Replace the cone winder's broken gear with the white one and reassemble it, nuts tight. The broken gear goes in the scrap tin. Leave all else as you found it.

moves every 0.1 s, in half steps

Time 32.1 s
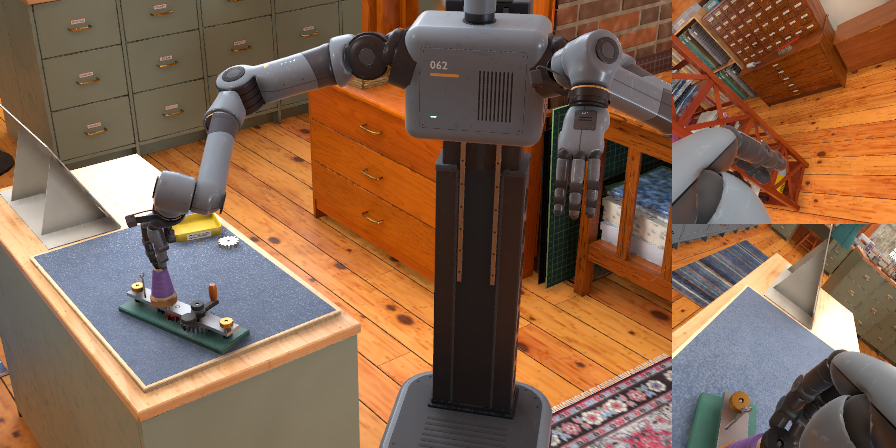C527 R400735677500600499454500589017t516530623i525565625m506562624r487541559e445667741 L587665590501600501528499596096t517513622i529394623m506393625r482393621e667663650

R500500506500486500500
R500500506500478500500t506533486i498480493m500486494r500501498
R500500506498472500500t506537482i498477491m500484492
R500500504498466500500t506541479i498475490m500483491
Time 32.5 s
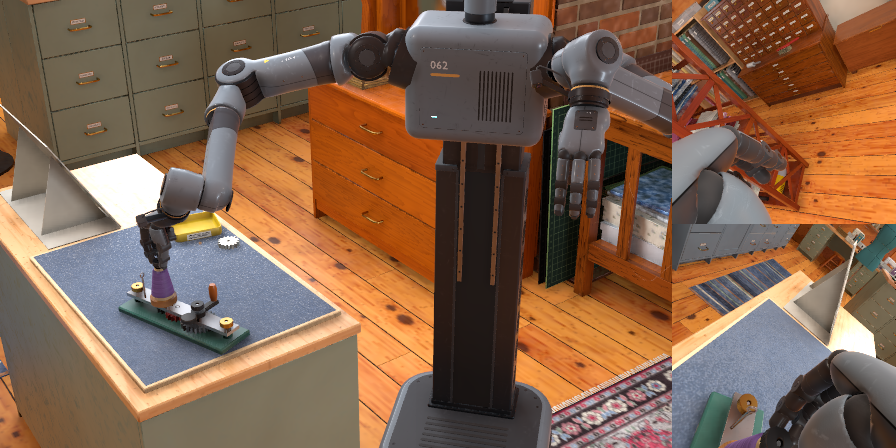C527 R401735677500600499439500579016t519530623i525565625m506561623r487541557e445665744 L588665590501600501528499596096t517513622i529394623m506393625r482393621e667663650

R498500504500462500500t505543477i498474489m500482491r500502499
R498500504500458500500e498484506
R498500506498452500500t503542477
R496500506498444500500
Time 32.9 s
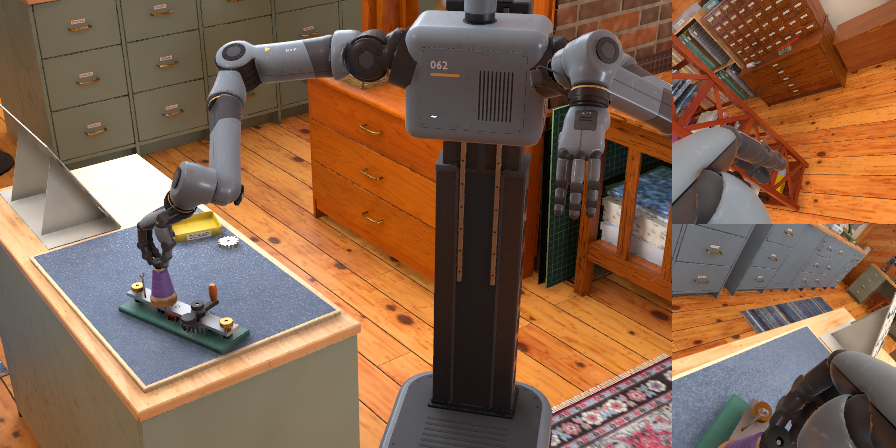C527 R401735677499600499416500554015t521531623i525565625m506561623r486543556e444657750 L588665590501600501528499596096t517513622i529394623m506393625r482393621e667663650

R496500506498434500500
R496500506500428500500
R496500506500426500500t501542477m500483491
R498500506500442500500
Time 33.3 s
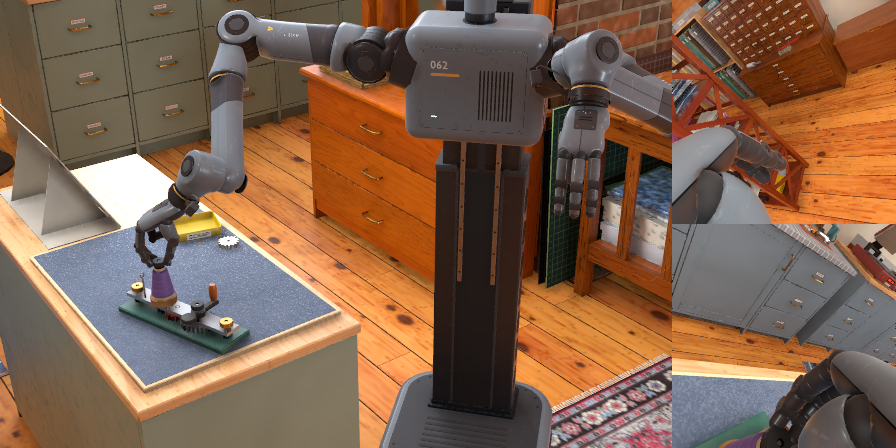C527 R401735677499600500400499504016t518531623i525565625m506562624r486543556e446642756 L588665591501600501528499596096t517513622i529394623m506393625r482393621e667663650

R498500506498472500500
hold
hold
hold
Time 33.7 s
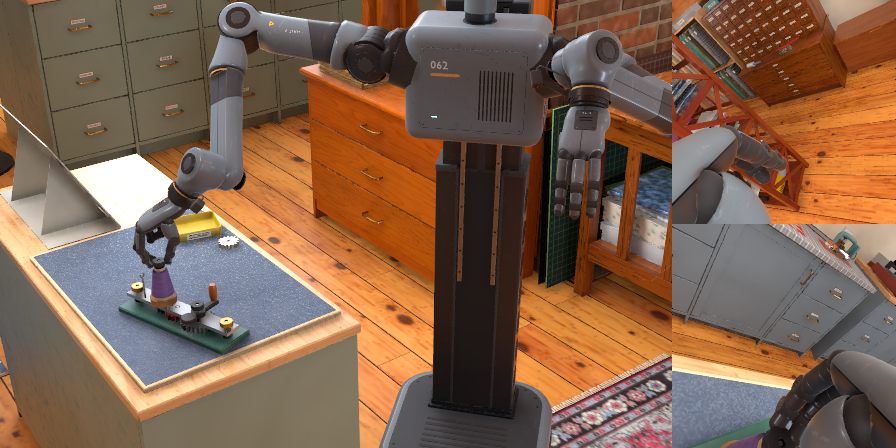C527 R401735677500600499400499497016t515531623i525565625m506563624r486543556e446638756 L588665590501600501528499596096t517513622i529394623m506393625r482393621e667663650

R499498508e494544500
R499498510e497554512
R497498512500502500500e498572524
Re498596528
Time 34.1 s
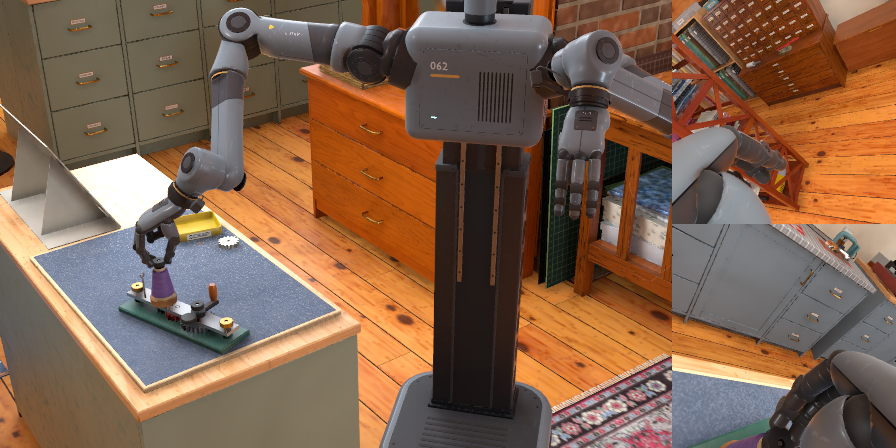C527 R401735676500600500400500497016t514531623i525565625m506563624r486543556e447641759 L588664590501600501528499596096t517513622i529394623m506393625r482393621e667664650

R499500510e507614532
R501500508e512614523
R500500506e515606509
R500500506e518600499
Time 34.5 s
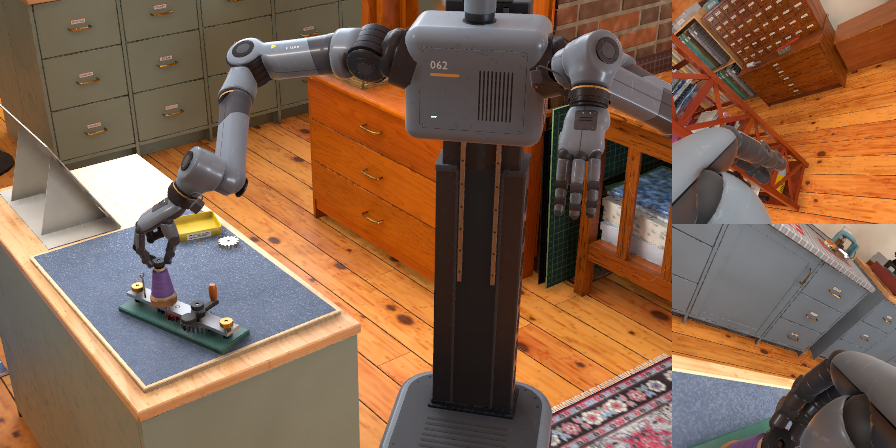C527 R401735677500600499400500498016t514531623i525565625m506563624r486543556e449661767 L588665590501600501528499596096t517513622i529394623m506393625r482393621e667663650

Rt509541478e521598490
R500500504e525596482
Re528592474
R502500502e530588468
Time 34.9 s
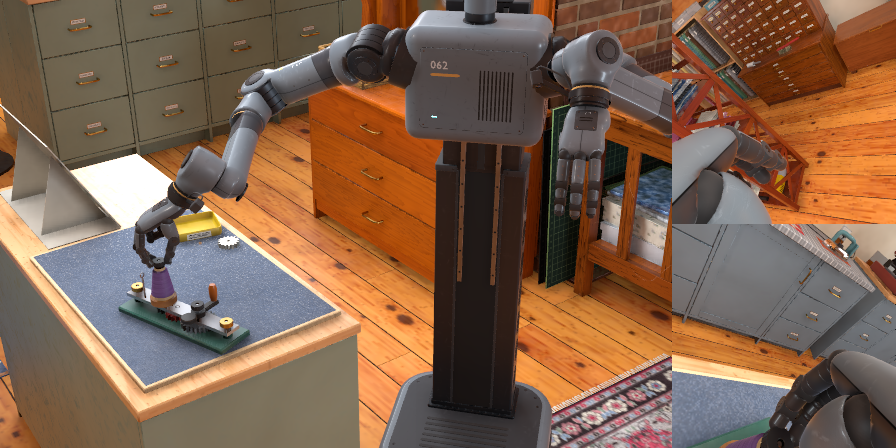C527 R400735677500600499400500498016t516531623i525565625m506562624r486543556e456679769 L588665590501600501528499596096t517513622i529394623m506393625r482393621e667663650

R502500502500496500500e531580463
R504500500500474500500e519542482
R504500500498450500500
R504500500498438500500
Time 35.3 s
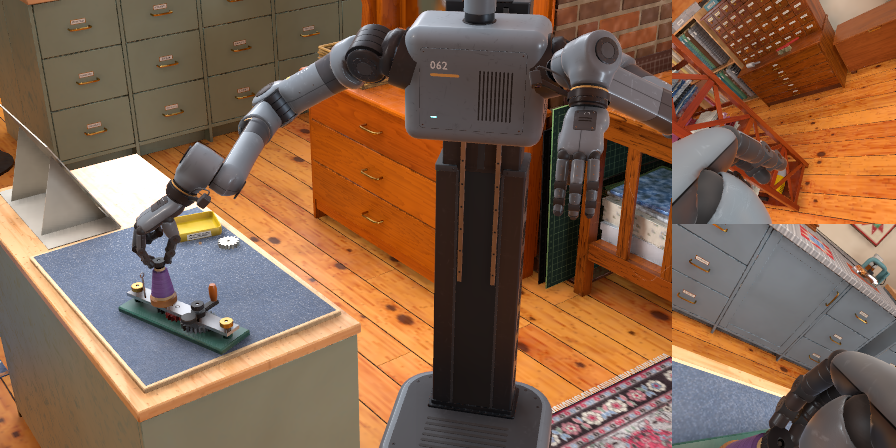C527 R400735677499600499404499473016t516531623i525565625m506562624r486543556e462687771 L587665590501600501529499596096t517513622i529394623m506393625r482393621e666663650

R504500502498434500500
R504500502500434500500
R504502502500434500500 L506502502
R504502502500436498500
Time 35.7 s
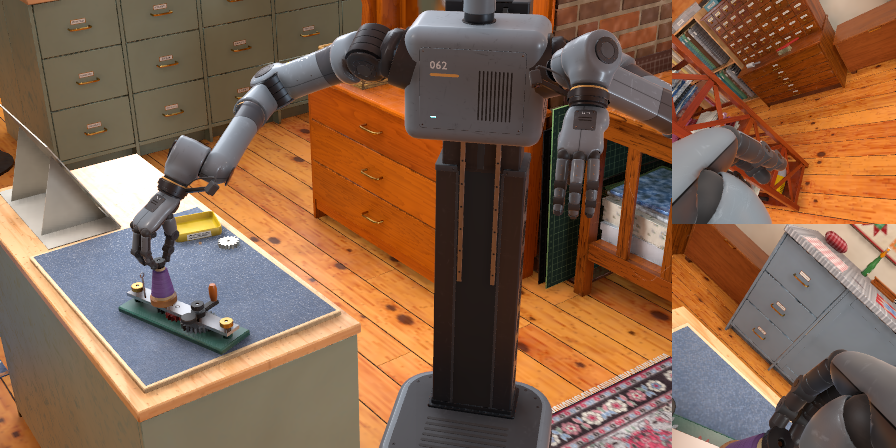C527 R400735677499600499429499430016t516531623i525565625m506563624r486543556e461679778 L587665590501600501529499596096t517513622i529394623m506393625r482393621e667663650

R504502504500436498500
R504502506500436498500
R504504506500436500500
R505504508500436500500 L502502502
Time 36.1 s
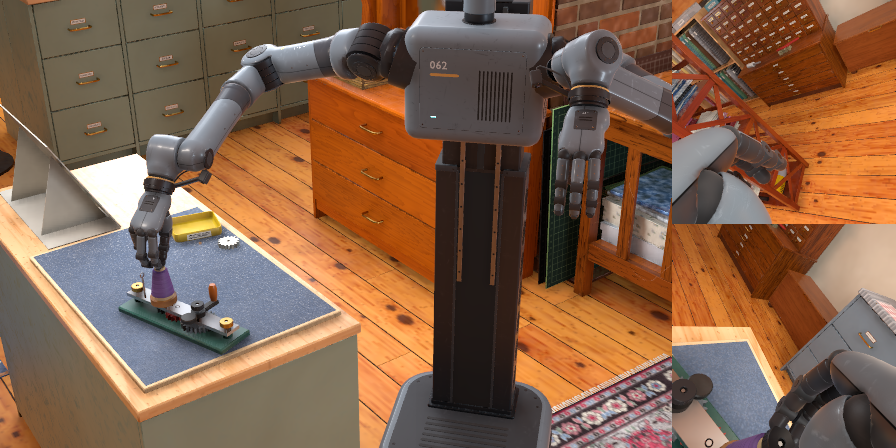C527 R400735677499600499470499405016t516531623i525565625m506563624r486543556e456667778 L588665590501600501528499596096t517513622i529394623m506393625r482393621e667663650

R505502508502436498500
R504504506502434498500
R506504506502434498500
R507502507500434498500
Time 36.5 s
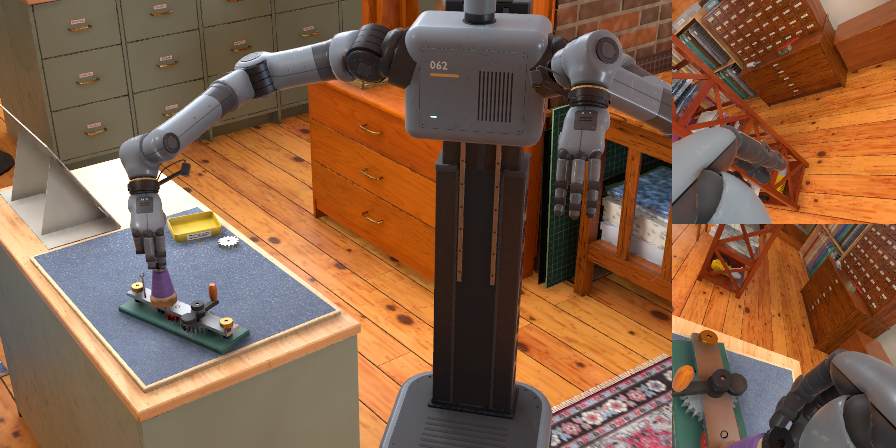C527 R400734677499600499512499401016t516531623i525565625m506563624r486543556e453669771 L588665590501600501528499596096t517513622i529394623m506393625r482393621e667663650

R507504507500438498500 L502500504
R509504507502458498500
L504500504500502500500
hold
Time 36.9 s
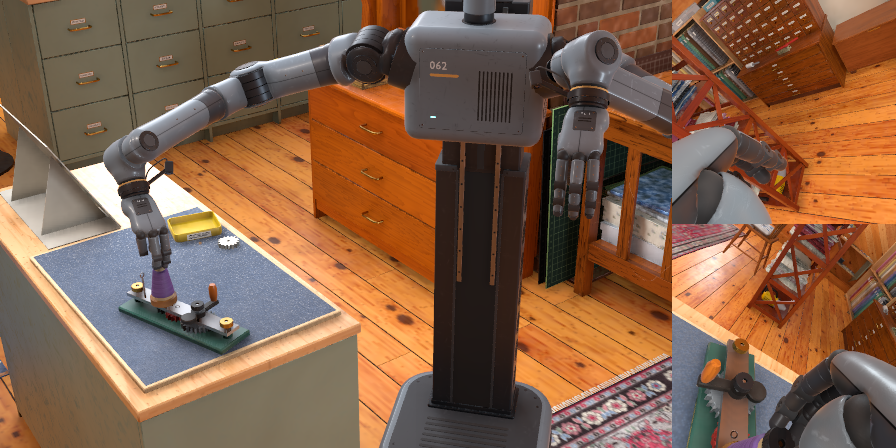C527 R400734677500600499541499409016t516531623i525565625m506563624r486543556e451672763 L587665590501600501529499596096t517513622i529394623m506393625r482393621e667663650

hold
R504498506500500500500
hold
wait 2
R504498506500500500500
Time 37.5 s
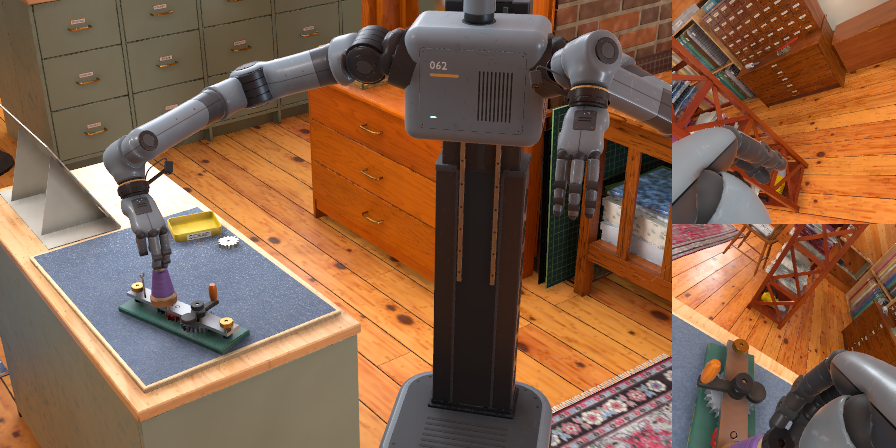C527 R400734677500600499541499409016t516531623i525565625m506563624r486543556e451672763 L587665590501600501529499596096t517513622i529394623m506393625r482393621e667663650

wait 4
Rt504523492i499486496m500490496
Rt500501500i500499500m500499500
Rt500499500i500501500m500501500
Rt500499500i500501500m500501500
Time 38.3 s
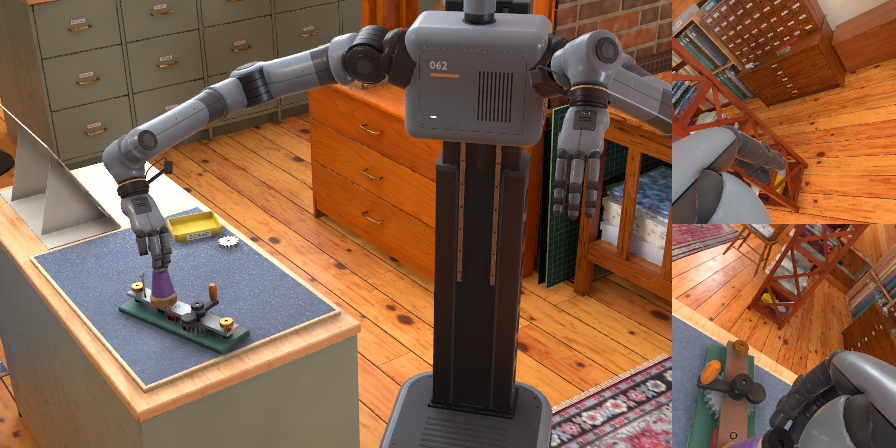C527 R400734677500600498542498409021t516529623i525567625m506565625r486543556e451672763 L587665590501600501529499596096t517513622i529394623m506393625r482393621e667663650

Rt500499499i500501499m500501499
Rt500498499i500502499m500502499
R504500504t500494500i500504500m500504500r500498504
Rt501496501i500504500m500505500r500497506
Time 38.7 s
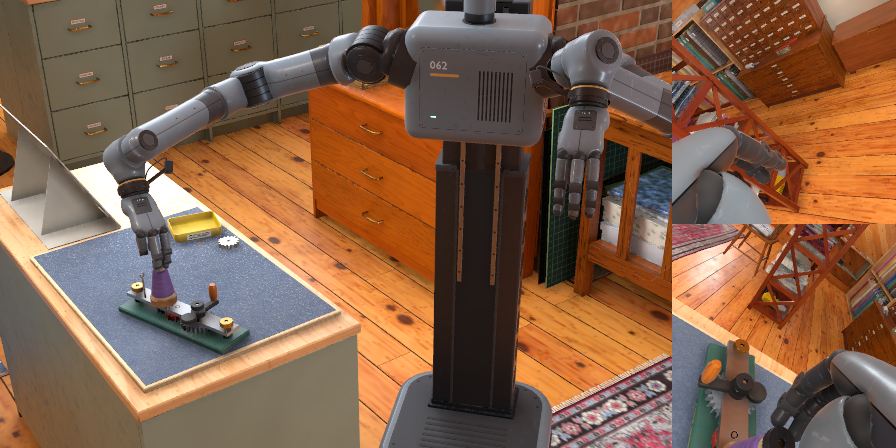C527 R400734677500600499541499409027t516525623i526570625m506569624r487542558e451672763 L587665590501600501529499596096t517513622i529394623m506393625r482393621e667663650

R504500504500524502500i500502500r500498507
R502502504502566502500i500498500m500500501r500499506
R504502506500586500500m500498500r500500505
R506500506498584500500t500501500
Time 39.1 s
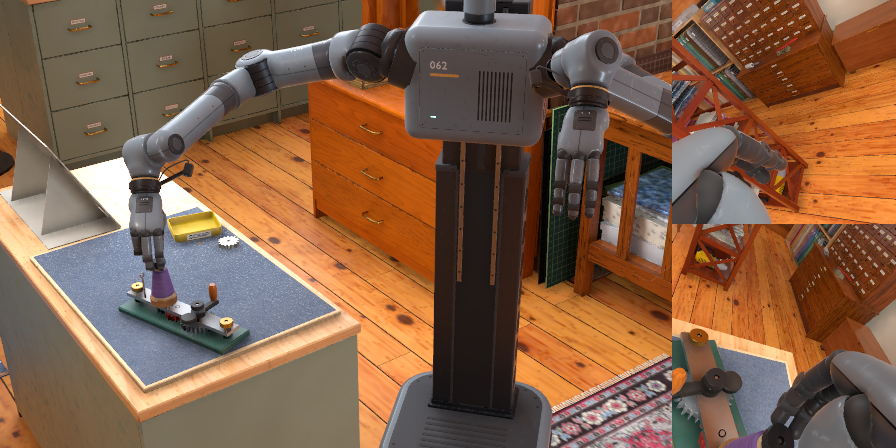C527 R400735677500600500495500400029t517524624i526570625m506570625r487540565e453668772 L587665590501600501529499596096t517513622i529394623m506393625r482393621e667663650

R506500502498576502500e504476520
R504500500498572502500
R504502500498572500500
R506502502498574500500
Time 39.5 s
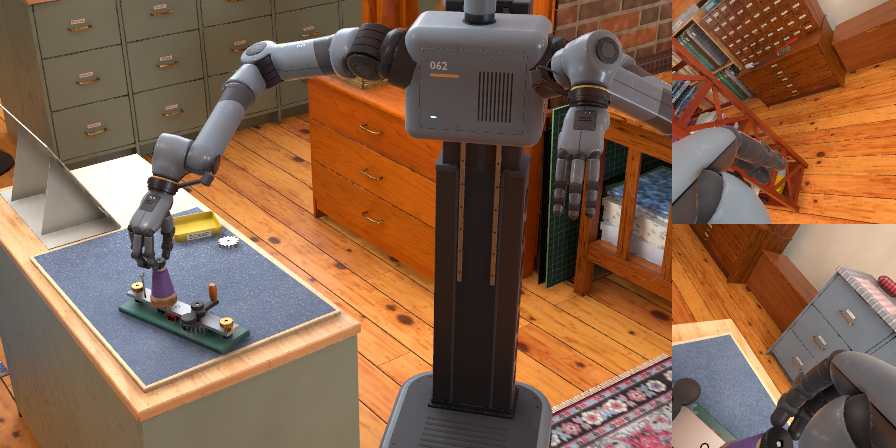C527 R400735677501600500444500417028t517525624i526569625m506569624r487540566e456666779 L587665590501600501529499596096t517513622i529394623m506393625r482393621e667663650

R504500502498584502500
R504500500500594502500
R504500500500600502500
R502500500500602502500
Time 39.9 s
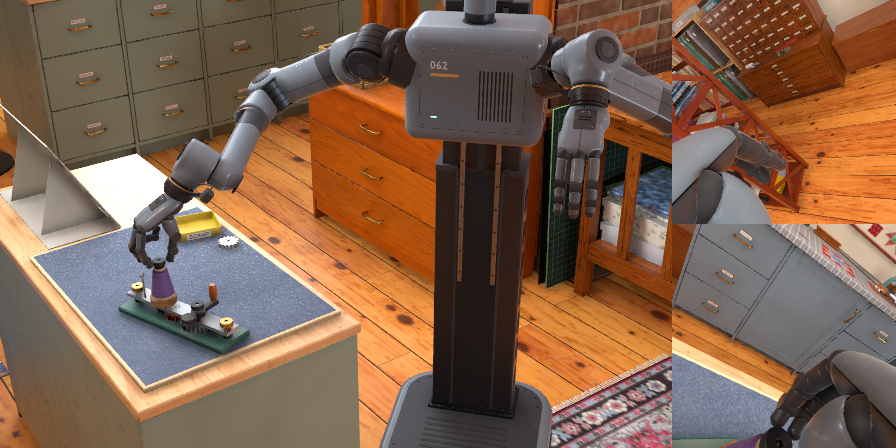C527 R400734677500600498403499475028t517525624i526569625m506569624r487540566e460681775 L587665590501600501529499596096t517513622i529394623m506393625r482393621e667663650

R502502500500602500500
R502502500502602500500e486552381
R502502502502602500500
R502500502502600500500
